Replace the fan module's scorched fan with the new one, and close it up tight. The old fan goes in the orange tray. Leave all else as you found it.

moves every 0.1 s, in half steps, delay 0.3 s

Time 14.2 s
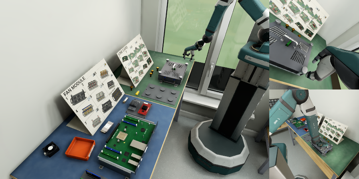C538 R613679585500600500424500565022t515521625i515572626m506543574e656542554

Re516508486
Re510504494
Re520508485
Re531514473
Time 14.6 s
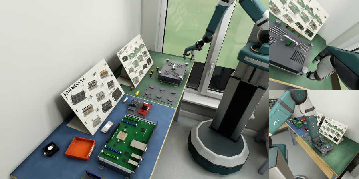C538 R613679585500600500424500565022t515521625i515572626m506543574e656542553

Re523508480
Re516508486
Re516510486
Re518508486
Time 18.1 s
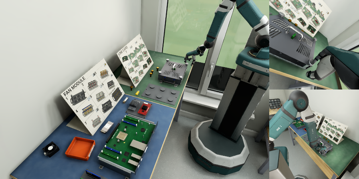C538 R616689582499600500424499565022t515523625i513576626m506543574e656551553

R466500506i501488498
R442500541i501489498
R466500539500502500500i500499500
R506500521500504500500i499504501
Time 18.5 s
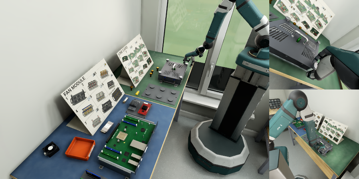C538 R612689579500600500421500562018t515523625i516568625m506543574e654551551

R522498515502506501500t497503499i499505501
R520500519502506501500t494504499i499504501
R510500529500506500500i500502500
R508500529t492509498
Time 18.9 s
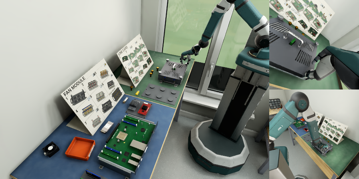C538 R610689585500600500423500564021t521520625i515568625m506543574e654552553

R534498494502502501500t493513498
R556500458t497513498
R534500458500498500500t501503500
R494500479500496500500t503498501
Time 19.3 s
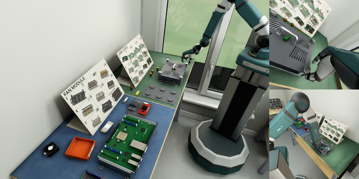C538 R614689587500600500425500567019t513523624i515570625m506543574e656552555

R478502485498494499500t503496501
R478500476498492499500i502494500
R489500468500492500500i502493500
R491500469500492500500i502490499
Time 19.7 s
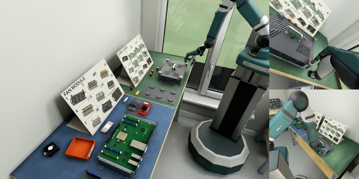C538 R617689582500600500424500565020t514525624i514575626m506543574e656551553

R466502506i501488499
R441502543i501490498
R465500541500502500500i500499500
R506498521500506500500i499503500
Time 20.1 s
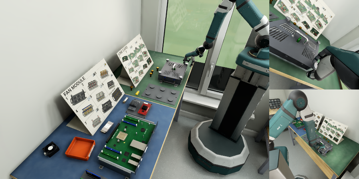C538 R612689579500600500421500561018t515523624i516569625m506543574e654551551

R523498513500506500500i499504501
R520500519500506500500t494503499i499503500
R510500529502506501500
R508500529502506501500t492508499
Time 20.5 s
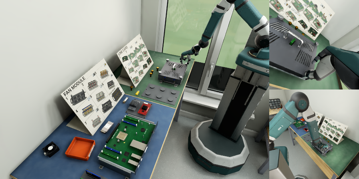C538 R610689584500600499423501564021t522520625i515569625m506543574e654552553

R534498494t492513498
R556498458t495514498
R534498458500498500500t499505499
R495500478500494500500t502499501
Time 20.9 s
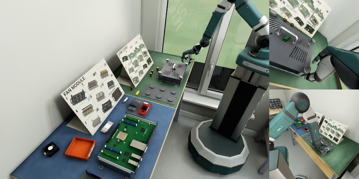C538 R614689587500600500426500567020t514522624i515570625m506543574e656552555

R478502485t503496501
R480502477498492499500i502494500
R487502467501492498500i502492499
R491500469500492500500i502490499
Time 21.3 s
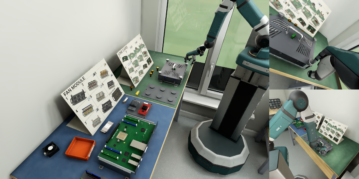C538 R616689582499600500424499565019t514525624i514576626m506543574e656550553

R466502506i502488499
R441502543498500499500i501490499
R465500541498502499500i500499500
R506498521500504500500i499503500
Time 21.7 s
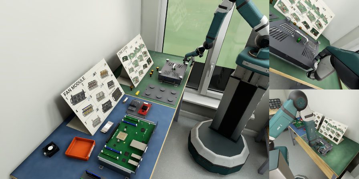C538 R612689579500600500421499561018t515523624i516569625m506543574e654551551

R523498513502506501500t498503500i499504501
R522498519500506500500t494503499i499503500
R511500528500506500500t493504499
R507500528502506501500t492508499
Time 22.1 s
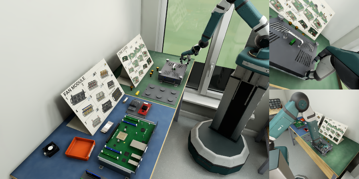C538 R610689585500600500423500564021t521520625i516568625m506543574e654552553

R534498494t493512499
R558498459t497513498
R534500458500498500500t501504499
R494500479500496500500t503499500
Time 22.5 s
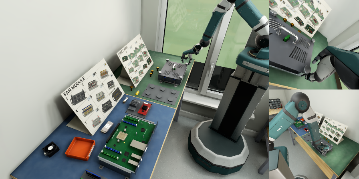C538 R614689587500600500425500567020t513522624i515570625m506543574e656552555

R478502485498494499500t503496501
R478502476499492497500i502495500
R487502467500492500500i502493500
R491500469500492500500i502490499
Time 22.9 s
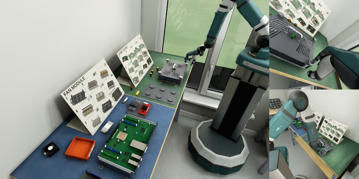C538 R617689582499600500424500565019t514525624i514575626m506543574e656550553

R466502506i502488499
R441502543i501490498
R466500539500502500500i500499500
R506498521500506500500i499503500
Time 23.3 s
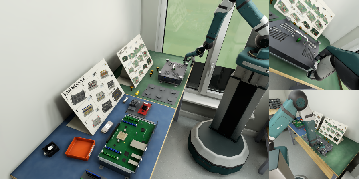C538 R612689579500600500421500561018t515523624i516569625m506543574e654551551

R522498515500506500500i499504501
R520500519500506500500t494503499i499503500
R511500528502506501500t493504499
R508498529502506501500t492508499
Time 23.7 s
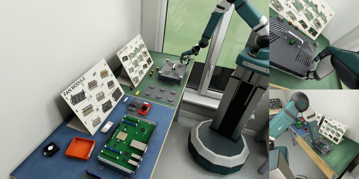C538 R610689585500600499423501564021t522520625i516569625m506543574e654552553

R533498496t492513498
R556500458t495514498
R534500458500498500500t499505499
R495500478500496500500t502498501
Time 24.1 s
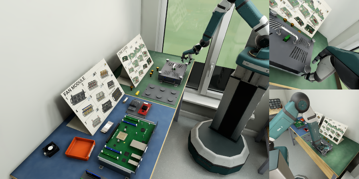C538 R614689587500600500425500567020t514522624i515570625m506543574e656552555

R478502485500494500500t503496501i501496500
R480502477500492500500i502494500
R487500467499492497500i502493500
R495500469498494499500i502490499
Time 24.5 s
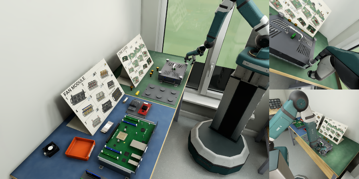C538 R616689582499600500424499565019t514525624i514576626m506543574e656551553

R494502504500500500500i501488498
R489502537500506500500i501489498
R492500534
R499498515
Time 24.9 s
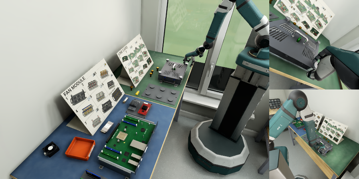C538 R614689579499600500422499562018t515524624i516571626m506543574e654551552

Ri499499500
R500500500i499500500
R504500502i499501500
R527500500500504500500i500502500
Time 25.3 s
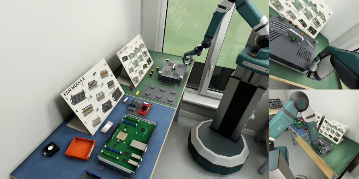C538 R613689583500600500423500564016t515523624i516566625m506543574e655551553

R545500495500506500500i500503501
R526500493
R496502489498498499500
R483502485499494497500i501493499
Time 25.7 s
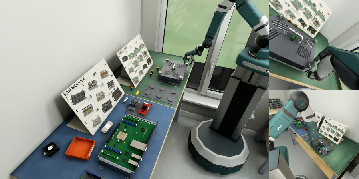C538 R617689583499600500425499566020t515523624i515574626m506543574e656550554

R484502479499492497500i501492499
R490502471500492500500i502491499
R491502473500494500500i502489498
R469502505i502488498
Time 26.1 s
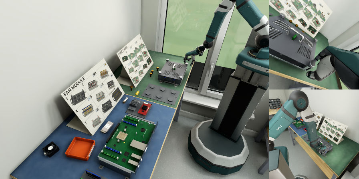C538 R615689581500600500423500564021t515523624i514576626m506543574e655550553

R447500536i501489498
R467500535500502500500i500498500
R504500520500504500500i499504501
R519498516500506500500i499505501
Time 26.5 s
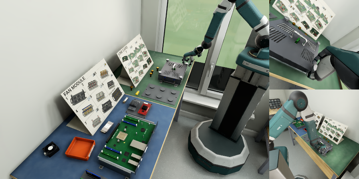C538 R609689582500600500421500562016t515523624i516565624m506543574e653552552

R517500519500506500500t494504500i499504501
R510500525502506501500t493505499
R508500524502504501500t492509499
R531500495t493512498
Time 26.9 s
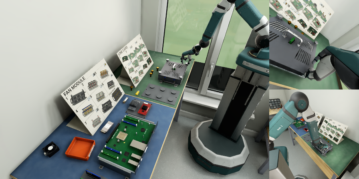C538 R611689585500600499424501565024t521517625i515569625m506543574e655552554

R552500461t496513498
R533498460t500504500
R497498479500496500500t503498501
R481502484498494499500i501495499
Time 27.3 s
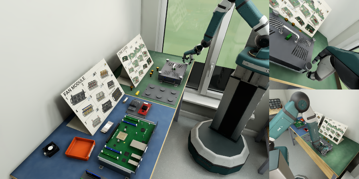C538 R617689584500600500425500566016t512526624i515570626m506543574e657551555

R481502480498494499500t502497500i502493499
R489500472500492500500t501498500i502492499
R491500473i503490499
R469502505i502488498
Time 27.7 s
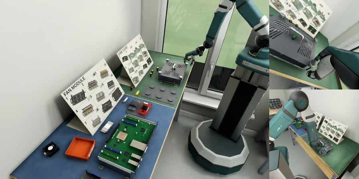C538 R615689581500600500423500564021t514524625i514577626m506543574e655551553

R446502538i501490498
R466500537i499499500
R504498520500504500500i499503501
R518498513500506500500i499504501
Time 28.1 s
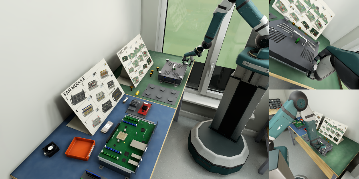C538 R609689582500600500421500562016t515523624i516566624m506543574e653552552

R517500519500506500500t494504499
R509500527502504501500t493505499
R508500524502504501500t492509499
R532498493t493513498
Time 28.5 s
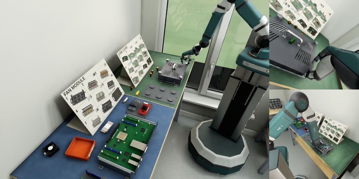C538 R611689585500600499424501565024t521517625i515569625m506543574e654552554

R553498464t497513498
R532500462500498500500t500504499
R497500479500496500500t503498501
R481502484498494499500t503496501
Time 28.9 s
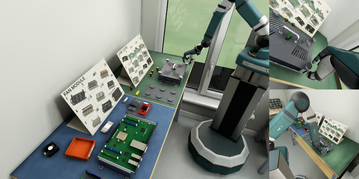C538 R617689584500600500425500566015t512526624i515570625m506543574e657551554

R482502478498494499500i502494499
R490502471500494500500i502493499
R495502473500494500500i502490499
R492502503499498497500i501489499
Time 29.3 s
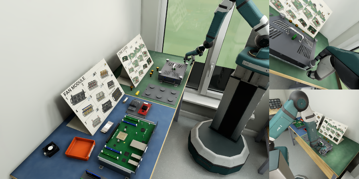C538 R615689581500600500423500564021t515524624i514577626m506543574e655550553

R489500532498504499500i501489498
R493500532500506500500i500492498
Ri500496499
hold
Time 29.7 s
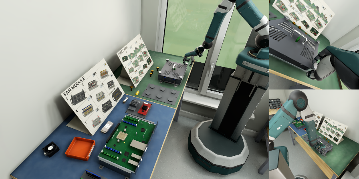C538 R613689581500600500422500563017t515524624i516568625m506543574e655551553

R498500499500500500500t500504500i499502501
R500500500t500505500i499504501
Rt500505500i499504501
Rt500505500
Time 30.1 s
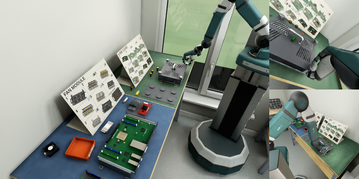C538 R613689583500600500423500564015t515524624i516566624m506543574e655551553

Rt500501500i500499500
Rt501504499i501495499m500500499
Rt501508498i501491498m500500497
Rt501510497i501491498
Rt501510497i501492498m500500497
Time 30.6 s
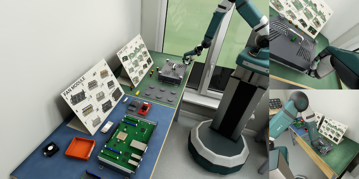C538 R613689583500600500423500564012t515528625i515568625m506543574e655551553

Rm500500497
Rm500500497
Rm500500497
Rm500500497
hold
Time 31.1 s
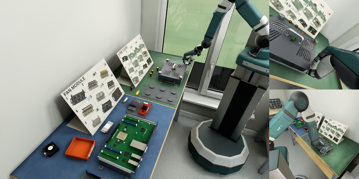C538 R613689583500600500423500564009t516530624i516565625m506543569e655551553

Rm500500497
Rt501510497i501490497m500500501
Rt500500499i500500499m500500503
Rt500495500i500505500m500500504
Rm500500504
Rt501497500i499504500
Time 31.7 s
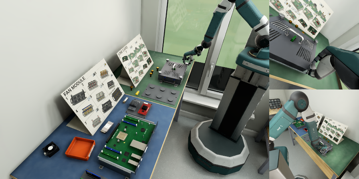C538 R613689583500600500423500564009t516529624i516564624m506543566e655551553

Rm500500502
Rt502500500m500500502
Rt501503500i500497500
Rt501509499i501491499
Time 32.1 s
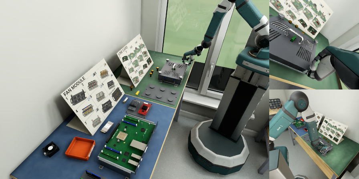C538 R613689583500600500423500564017t516525624i515570624m506543571e655551553

Rt500514498i501486498m500501501
Rt498514497i502486497
Rt497512497m500501501
Rt497512497i503488497
Rt496513497i504488497m500500501
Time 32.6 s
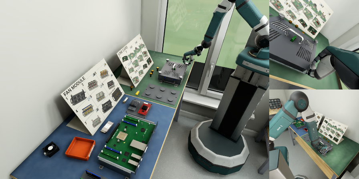C538 R613689583500600500423500564009t517530624i515564624m507544573e655551553

Rt495514497i504488497
Rt495515497i504487496
Rt496516497i503487496
Rt498517497i503486496
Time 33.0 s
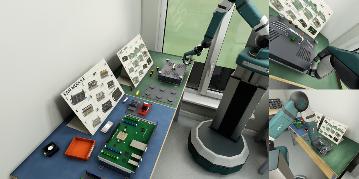C538 R613689583500600500423500564009t513530624i519563625m507544574e655551553

hold
Rt495504499i504498500
Rt495502499i504501500
Rt494500499i504503500
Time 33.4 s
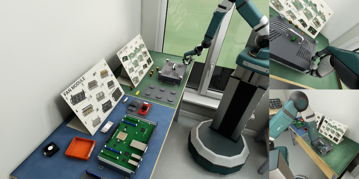C538 R613689583500600500423500564003t505533624i527559624m507544574e655551553

Rt498498500i502504500
Rt504494500i496507500
Rt512492500i489508500
Rt516493500i485507500
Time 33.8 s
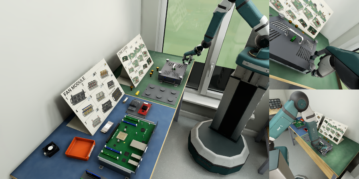C538 R613689583500600500423500564004t499533624i532561624m507544574e655551553

Rt513497500i488502500
Rt507504499i494495499
Rt502512498i499488498
Rt501515497i502485497
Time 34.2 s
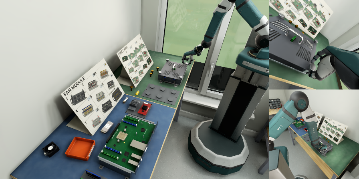C538 R613689583500600500423500564016t515526624i517569624m507544574e655551553

Rt498512497
Rt497512497
Rt496513497i503488497
Rt496514497i504488497
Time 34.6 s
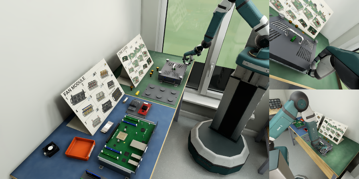C538 R613689583500600500423500564009t516530624i516564624m507544574e655551553

Rt496515496i505487496
Rt496516497i504487496
Rt498516497i503487496
Rt499517497i501487496
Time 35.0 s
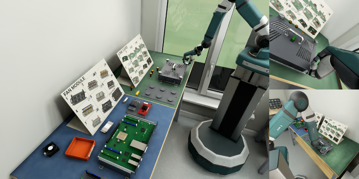C538 R613689583500600500423500564008t511530624i520563625m507544574e655551553

Rt501516497i500487496
Rt496503499i504499500
Rt495500500i505502501
Rt496498500i504504501
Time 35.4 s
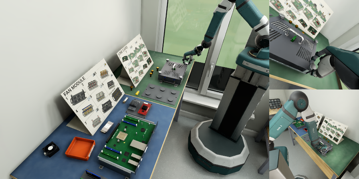C538 R613689583500600500423500564002t504534624i527558624m507544574e655551553

Rt501496500i499507500
Rt508493500i491508500
Rt515492500i486508500
Rt515494500i486505500
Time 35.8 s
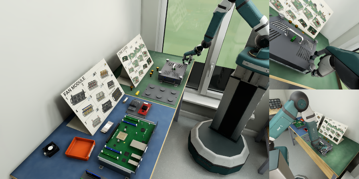C538 R613689583500600500423500564005t500533624i531562625m507544574e655551553

Rt510501499i492498499
Rt504509498i497490498
Rt501514497i501485497
Rt498513497i502487497
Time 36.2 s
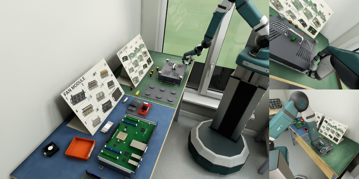C538 R613689583500600500423500564016t516526624i516569625m507544574e655551553

Rt497512497
Rt497512497i503489497
Rt497513497i504488497
Rt496514497i505488497
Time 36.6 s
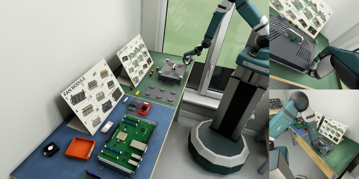C538 R613689583500600500423500564009t516529624i516564624m507544574e655551553

Rt496515497i504487496
Rt497516497i503487496
Rt498516497i501487496
Rt500516497i500487496
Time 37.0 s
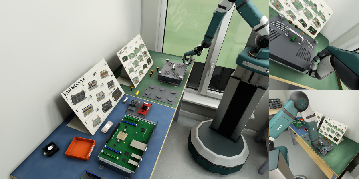C538 R613689583500600500423500564008t510530624i522562625m507544574e655551553

Rt495504500i503499500
Rt495501500i505501500
Rt495499499i505503500
Rt499497499i501505500
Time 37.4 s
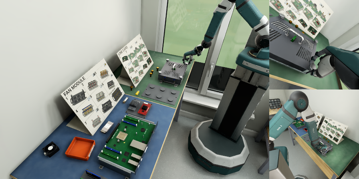C538 R613689583500600500423500564003t504534624i528558624m507544574e655551553

Rt505494499i494507500
Rt513492500i488508500
Rt516494500i485506500
Rt512499500i490501500
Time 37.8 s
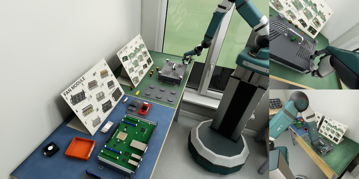C538 R613689583500600500423500564008t501531624i529564624m507544574e655551553

Rt506506499i495493499
Rt502513498i500487498
Rt501514497i502486497
Rt498512497
